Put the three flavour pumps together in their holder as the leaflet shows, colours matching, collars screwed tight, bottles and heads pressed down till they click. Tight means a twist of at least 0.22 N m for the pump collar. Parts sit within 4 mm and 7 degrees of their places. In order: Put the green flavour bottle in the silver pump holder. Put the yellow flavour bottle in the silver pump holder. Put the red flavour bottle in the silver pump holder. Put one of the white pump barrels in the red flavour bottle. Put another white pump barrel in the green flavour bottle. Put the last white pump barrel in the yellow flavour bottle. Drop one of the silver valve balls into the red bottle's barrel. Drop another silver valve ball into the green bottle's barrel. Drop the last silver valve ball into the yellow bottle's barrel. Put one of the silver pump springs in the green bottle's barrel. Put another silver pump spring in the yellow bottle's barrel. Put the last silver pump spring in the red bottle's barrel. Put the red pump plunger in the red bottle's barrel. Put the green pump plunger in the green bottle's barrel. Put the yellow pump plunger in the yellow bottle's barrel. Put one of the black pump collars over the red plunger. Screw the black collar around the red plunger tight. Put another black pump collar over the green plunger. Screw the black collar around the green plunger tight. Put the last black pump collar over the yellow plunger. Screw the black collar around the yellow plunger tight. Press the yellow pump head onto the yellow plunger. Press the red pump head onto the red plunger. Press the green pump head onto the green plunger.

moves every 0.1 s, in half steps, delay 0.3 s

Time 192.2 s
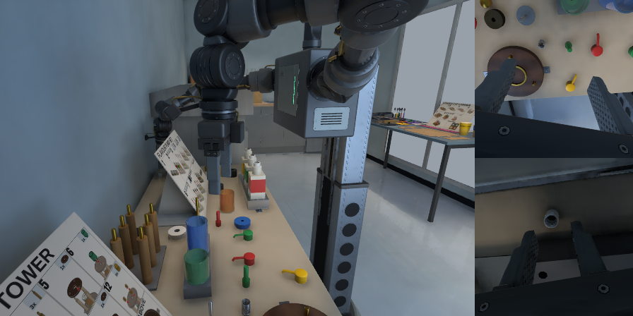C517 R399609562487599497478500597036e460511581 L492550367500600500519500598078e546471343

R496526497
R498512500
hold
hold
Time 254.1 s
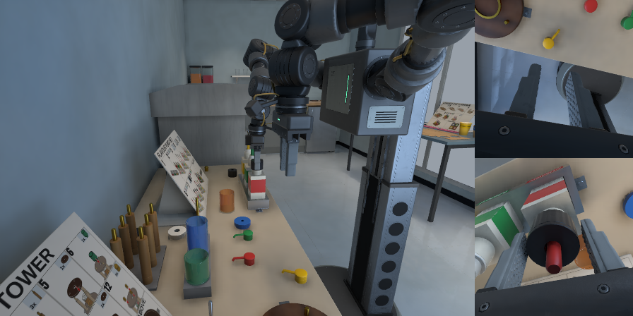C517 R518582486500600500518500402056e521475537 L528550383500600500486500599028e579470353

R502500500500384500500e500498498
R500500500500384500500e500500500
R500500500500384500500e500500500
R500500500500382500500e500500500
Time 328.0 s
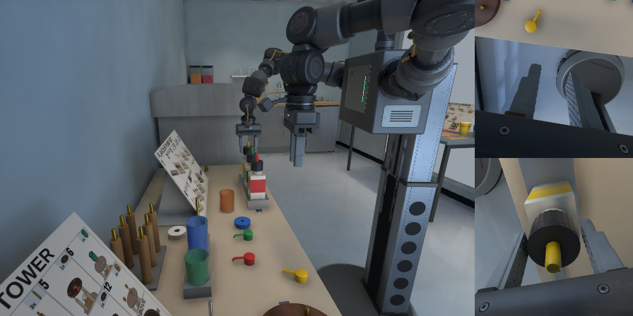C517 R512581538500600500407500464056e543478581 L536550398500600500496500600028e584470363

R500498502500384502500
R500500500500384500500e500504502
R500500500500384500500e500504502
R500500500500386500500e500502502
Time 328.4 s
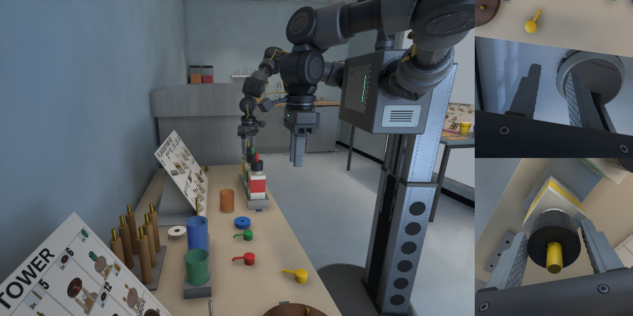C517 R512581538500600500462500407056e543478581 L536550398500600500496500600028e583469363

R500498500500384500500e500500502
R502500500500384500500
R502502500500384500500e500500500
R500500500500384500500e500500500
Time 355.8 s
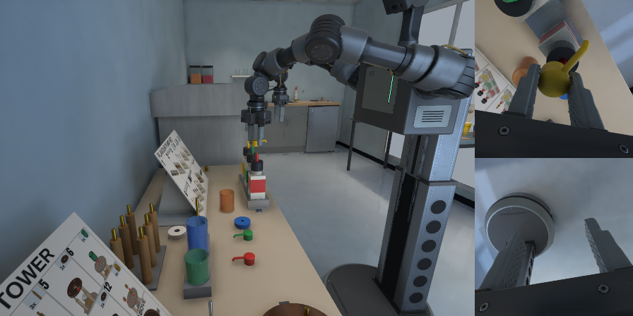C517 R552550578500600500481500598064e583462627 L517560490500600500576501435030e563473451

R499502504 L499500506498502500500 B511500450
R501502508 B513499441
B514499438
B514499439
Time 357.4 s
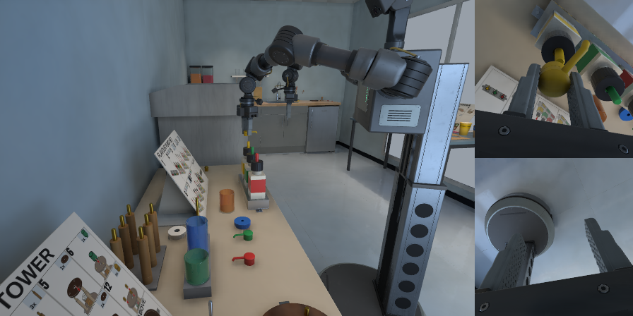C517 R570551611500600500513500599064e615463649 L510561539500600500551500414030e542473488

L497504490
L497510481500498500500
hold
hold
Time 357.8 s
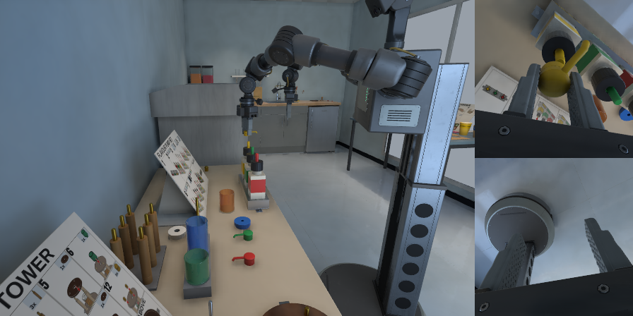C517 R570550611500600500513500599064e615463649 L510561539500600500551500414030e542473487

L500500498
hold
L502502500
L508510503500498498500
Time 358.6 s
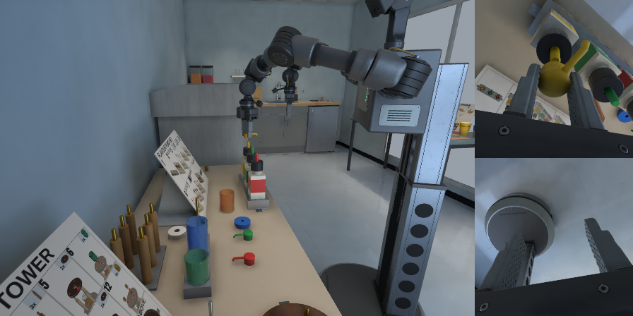C517 R570550611500600500513500599064e615463649 L511564537501600500553500415030e541475486

L500518500
L500514500
hold
hold
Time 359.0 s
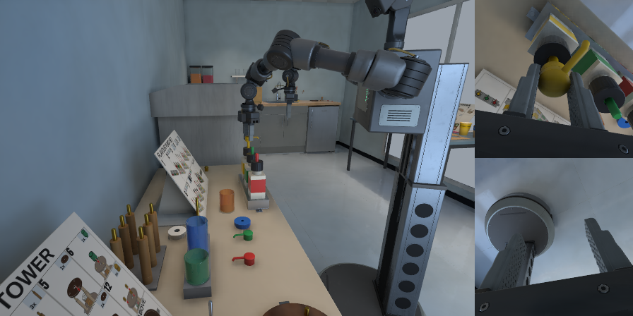C517 R570550611500600500513500599064e615463649 L512568538500600500553500415030e540477486

L500510500
L500516498
L500522498
L500526498
hold
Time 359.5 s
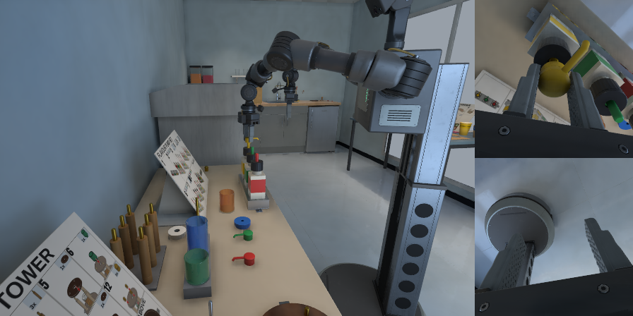C517 R571550611500600500513500599064e615463649 L512569538500600500553500415030e540478486

hold
hold
L500502498
L500492498
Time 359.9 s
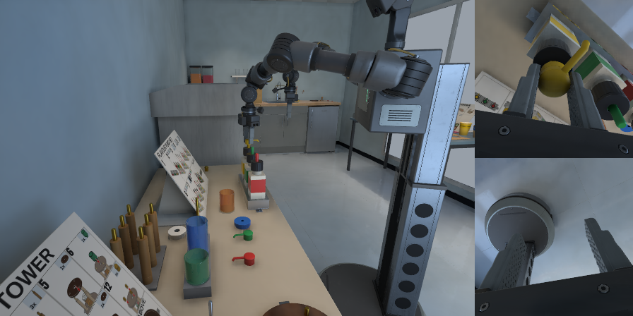C517 R571550611500600500513500599064e615463649 L512570538500600500553500415030e540479486

L498490500
hold
hold
hold
L502500498
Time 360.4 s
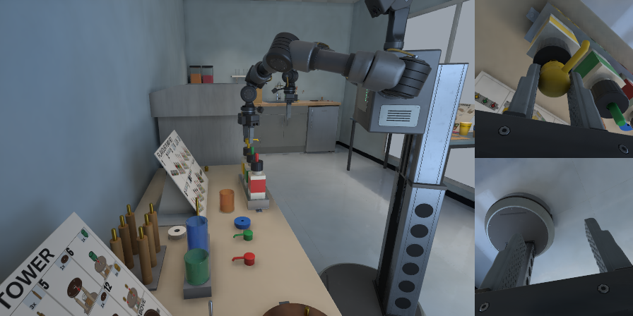C517 R570551611500600500513500599064e615463649 L511570538500600500553500415030e540478486

L502506498500500500517
hold
L500504500
hold
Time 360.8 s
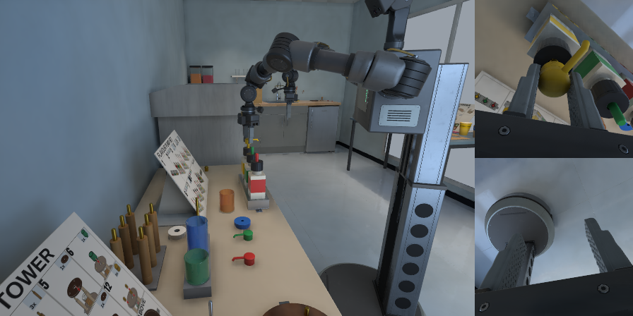C517 R570550611500600500513500599064e615463649 L511570538500600500553500415030e540479486

L500498500
L500478498
L501456496500498500500
L498448488500492500503
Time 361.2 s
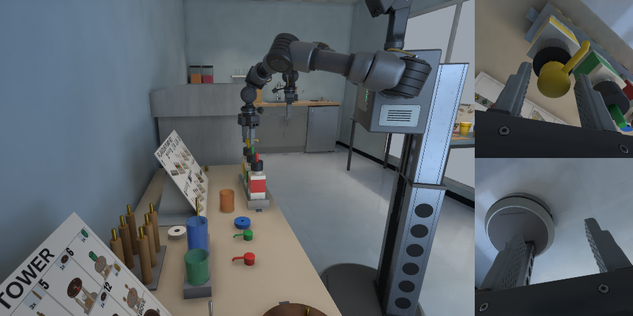C517 R570550611500600500513500599064e615463649 L511570538500600500553500415047e540479486

L495454475500484500500
L489474446500468500500
L483496421500454500500
L477510402500444500500
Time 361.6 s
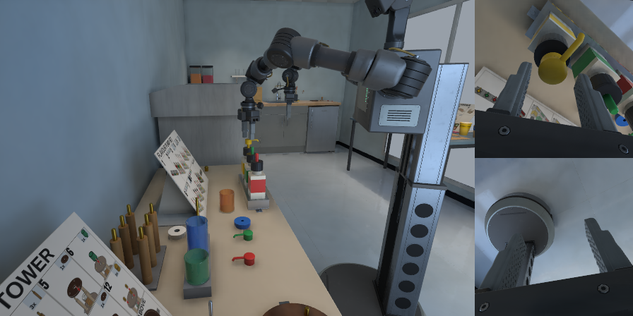C517 R570550611500600500513500599064e615463649 L511562536500600500556500417047e540473483

L478516396500438498500
L482518395500438498500
L486520395500438500500
L486518397500438500500
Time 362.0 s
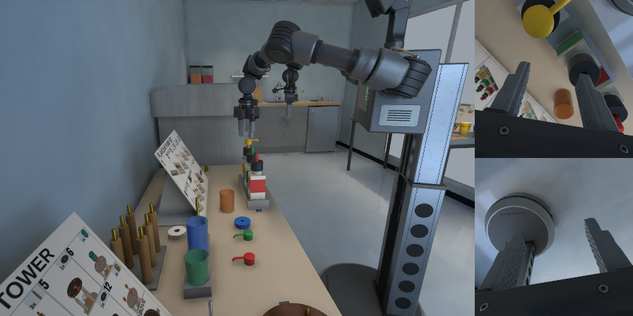C517 R570551611500600500513500599064e615463649 L507561520500600500580500441050e535473465

L488518397500438500500e496510411
L488522395498438500500e504502414
L490524394498438500500e505510416
L492532398500438500500e508522414
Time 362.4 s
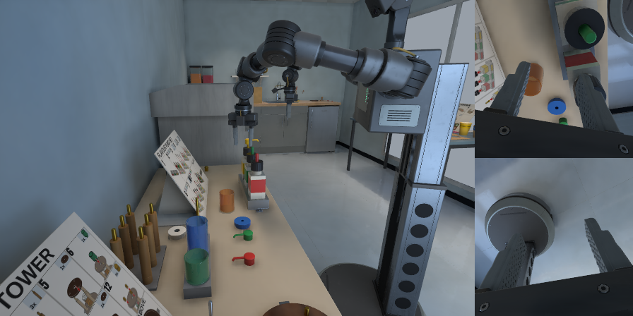C517 R570550611500600500513500599064e615463649 L504565498500600501598500482050e532477445

L494540400500440500500
L497546401500442500500
L497548401500442500500
L499548401500442500500
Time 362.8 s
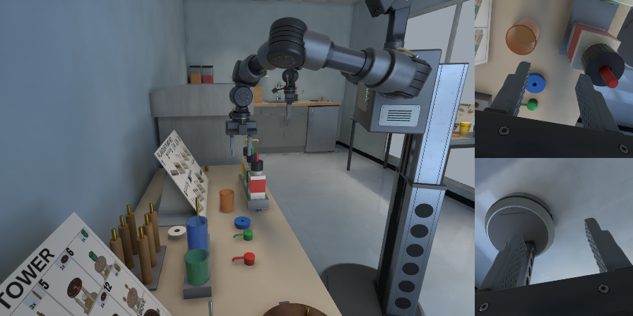C517 R570551611500600500513500599064e615463649 L502571477500600500597500526050e534481427

L504548400500440500500
L503548402500442500500
L503548402498442500500
L504550400498442500500
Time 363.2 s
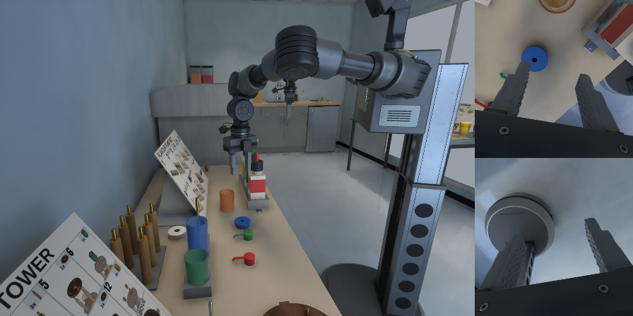C517 R570550611500600500513500599064e615463649 L502581456500600500578500563050e538489411

L505548402500442500500
L509548402500442500500
L511546403500442500500
L513546403500442502500
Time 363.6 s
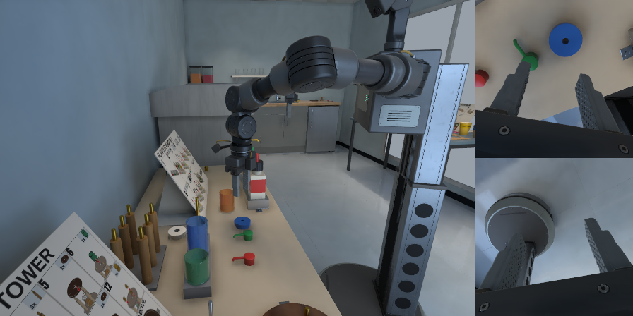C517 R570550611500600500513500599064e615463649 L503591436500600500545500589050e544496397

L513546403500442502500
L513546407500444500500
L509540417498452500500
L506528440498466500500
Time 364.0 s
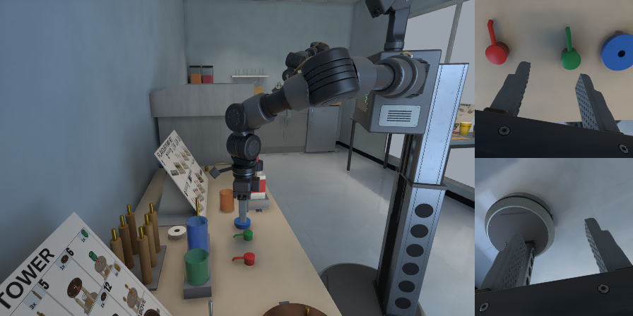C517 R570550611500600500513500599064e615463649 L506601416500600500504500600050e552503387

L505518462500478500500
L502508484500488500500
hold
hold
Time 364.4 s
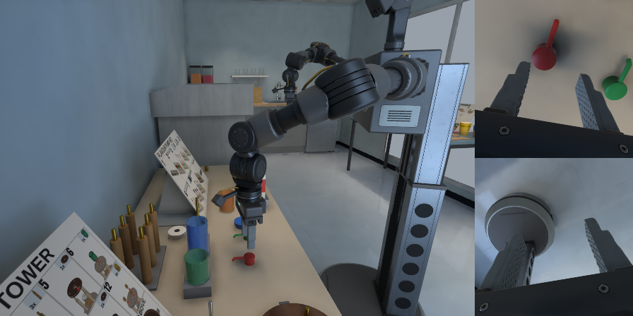C517 R570550611500600500513500599064e615463649 L507609400501600500474500596050e556507383

hold
hold
L502512500500500502500
L502528500500498502500
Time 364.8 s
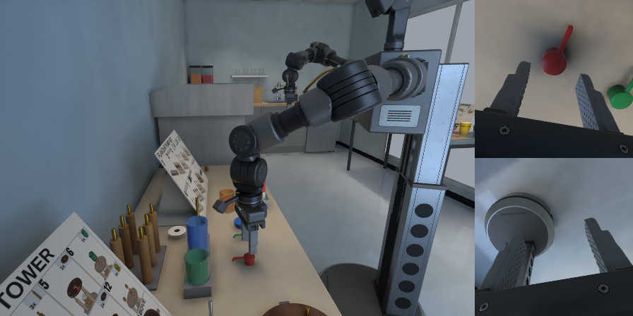C517 R570550611500600500513500599064e615463649 L507609399501600500470500595050e556507382

L502546500
L500554500
L502546500
L502528500
L500512500
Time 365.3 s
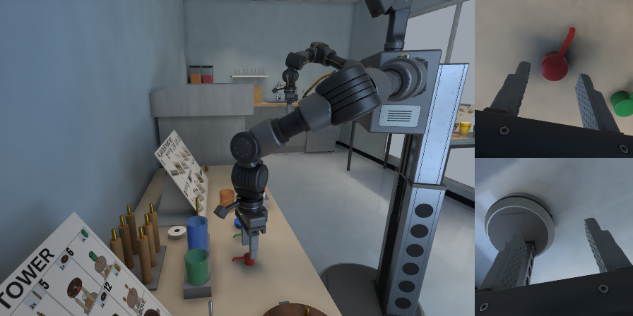C517 R570550611500600500513500599064e615463649 L508616399500600500469500595050e555512384

hold
hold
hold
L500500500500498500472
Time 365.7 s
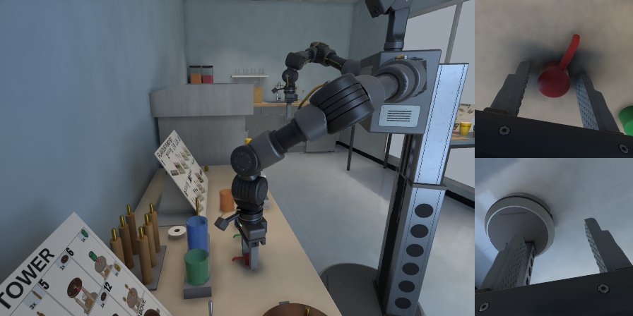C517 R570550611500600500513500599064e615463649 L508621399500600500469500595050e554514385

hold
hold
hold
hold
hold
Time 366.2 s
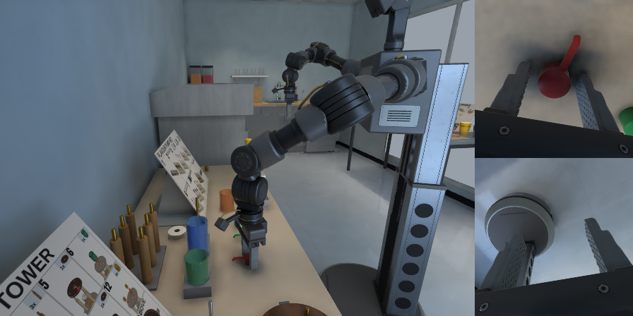C517 R570550611500600500513500599064e615463649 L508621399500600500468500595042e554514385

L500496500
L500482502500502500491
L499466504500506500500e501476494
L502460518500518500500e503470494
L503460535500534500500e500472498
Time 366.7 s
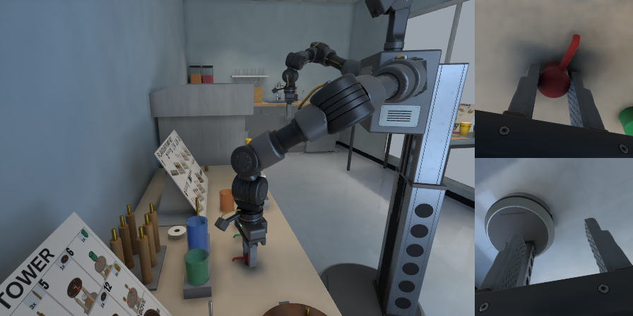C517 R570550611500600500513500599064e615463649 L508621399500600500469500595030e555513385

L507456551500552500500e496472501
L505448563500566498500e488466511
L507446570500572498500
L507448570500572500500
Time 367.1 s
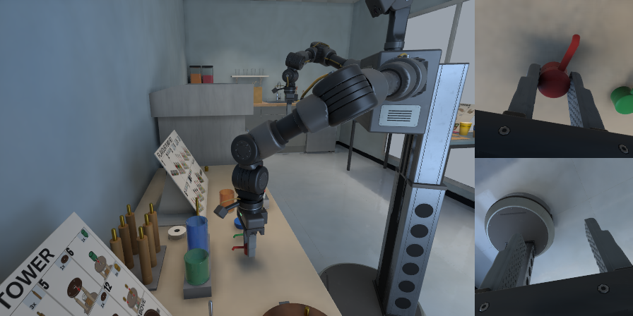C517 R570550611500600500513500599064e615463649 L508613404499600500486500599030e555507384

L507446570500574500500
L507446570500574500500
L507448570500572498500
L506448572500572498500e475462535
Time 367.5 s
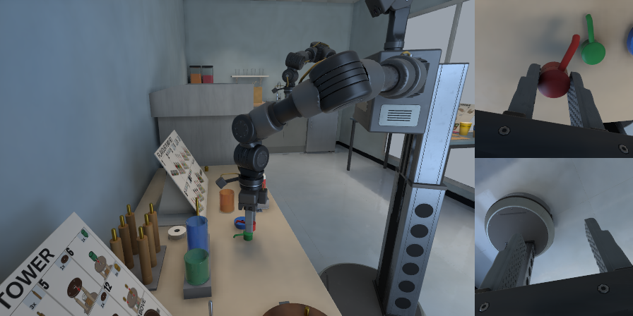C517 R570551611500600500513500599064e615463649 L509602418499600500536500593030e552500387

L506446572500572500500e477460535
L509446570500572500500e479462535
L509448568500572498500e478462541
L507446570500572498500
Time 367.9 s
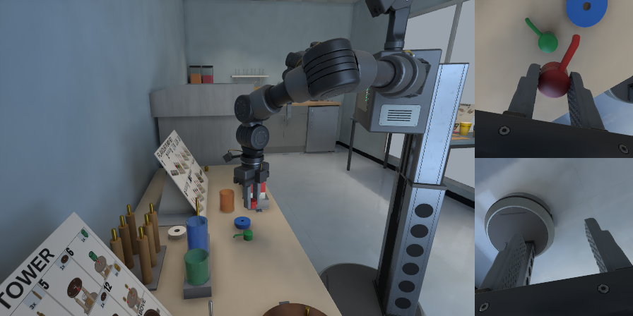C517 R570550611500600500513500599064e615462649 L511591432500600500578500562030e547493393

L507446570500572500500
L506446572500572500500
L506446572500574500500
L509448570500574500500
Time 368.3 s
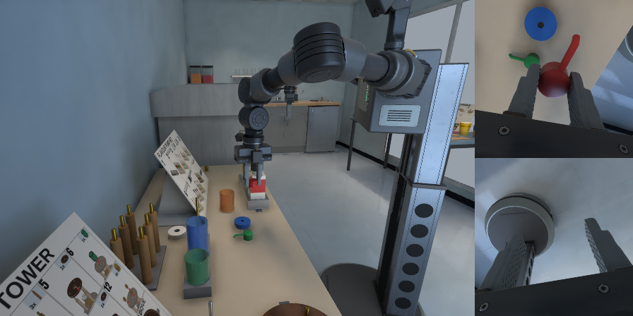C517 R570550611500600500513500599064e615463649 L512580447500600500599500515030e543485402

L509450570500574500500
L506454572500572500500
L506464574500576500500e487462565
L506474575500578500500
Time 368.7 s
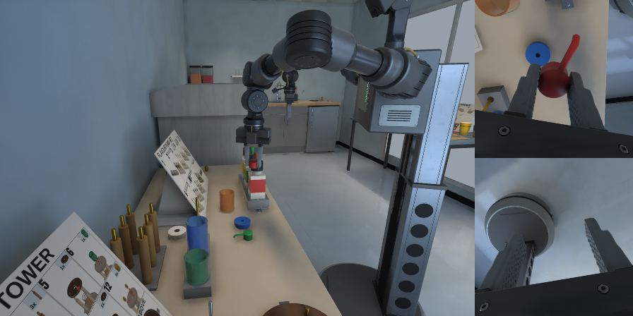C517 R570550611500600500513500599064e615463649 L514569461499600500593501463030e540477412

L507488570500572498500
L505496563500564500500
L506500545500548500500
L502500527500530500500
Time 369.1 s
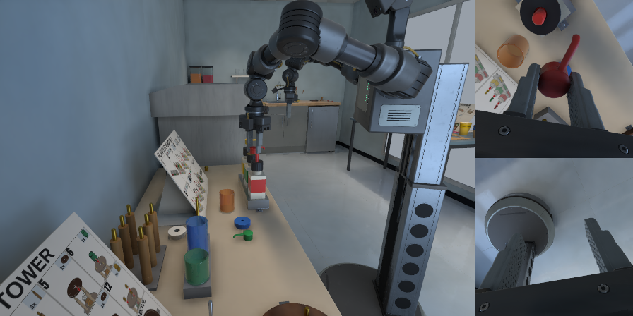C517 R570550611500600500513500599064e615463649 L515562476500600500560500420030e537471425

L500500512502514500500
hold
L502500500500500500500
hold
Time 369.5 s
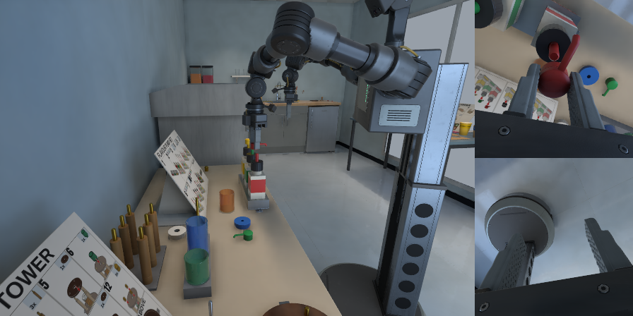C517 R570551611500600500513500599064e615463649 L516562485500600500534500406030e536470432

L502500500
L510510501
L518520504500502500500
L514522504
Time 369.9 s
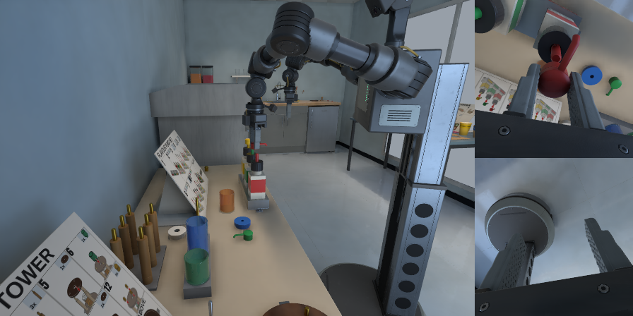C517 R570550611500600500513500599064e615463649 L516562485500600500533500406030e536470432

L506518503
L500518500
L500518500
L500512498
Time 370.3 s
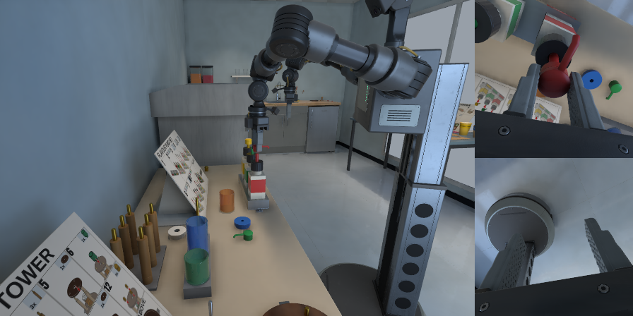C517 R570550611500600500513500599064e615463649 L518566486500600500532500405030e535473432

hold
hold
hold
L500510500
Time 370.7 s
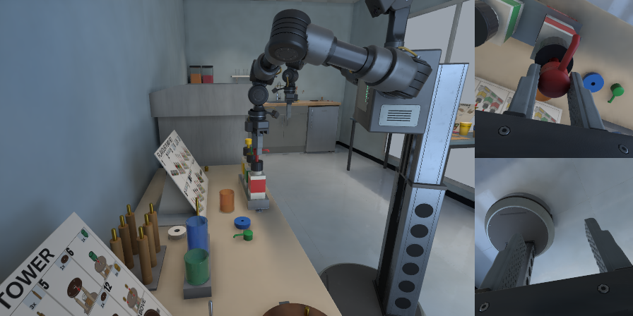C517 R570550611500600500513500599064e615463649 L518568486500600500532500405030e534474432

L500516500
L500522500
L500524498
L500524498
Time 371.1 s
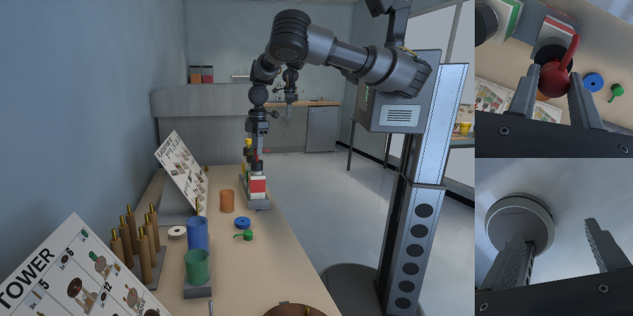C517 R571550611500600500513500599064e615463649 L518569486500600500532500405030e534475432

hold
hold
L500502498
L500492498
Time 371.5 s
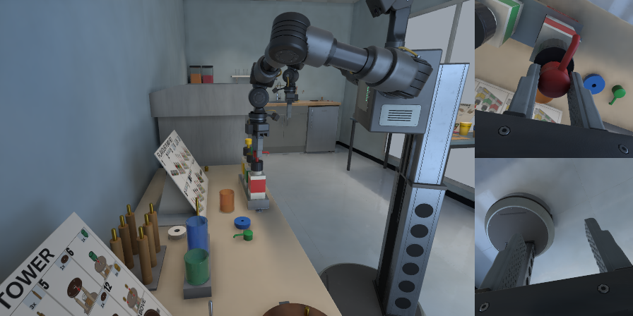C517 R571550611500600500513500599064e615463649 L518570486499600500532500405030e534476433

L498490500
L500492500
hold
hold
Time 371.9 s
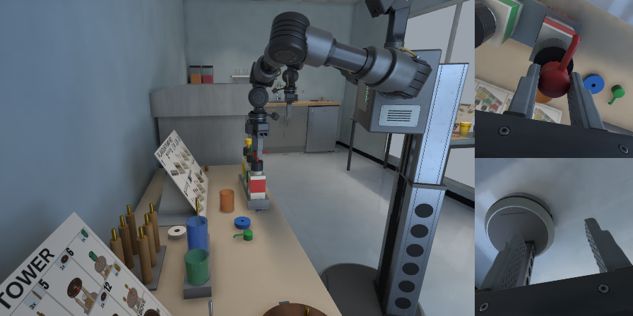C517 R570551611500600500513500599064e615463649 L518570486500600500532500405030e534475432

L502500500
L502506500500500500517
hold
hold
hold
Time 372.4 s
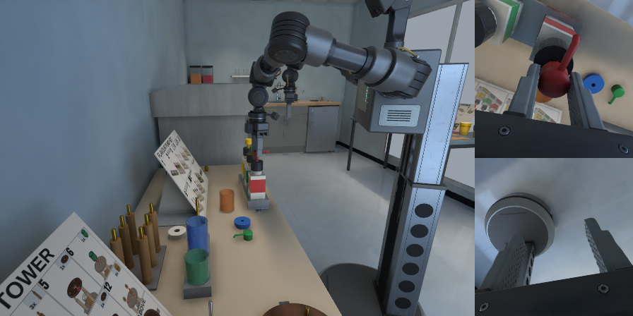C517 R570550611500600500513500599064e615463649 L518570486500600500532500405030e534475432

hold
hold
L500496500
L500478500
